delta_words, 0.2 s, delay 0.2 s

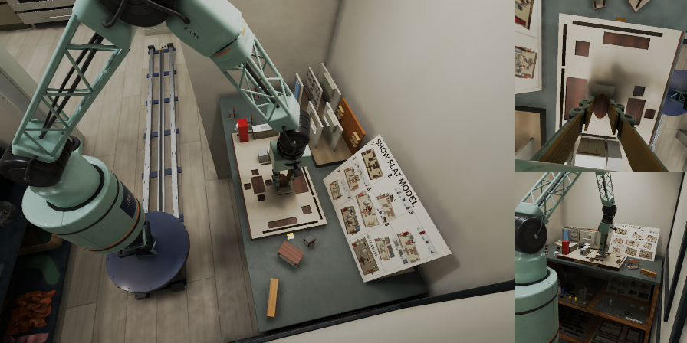R 93 874 517, -2 99 10, -98 0 -19, 34. Base. Camera 949, -1 84 54, 100 1 0

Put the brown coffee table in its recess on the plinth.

R left 1 down 3 away 1 close 10 B500500500
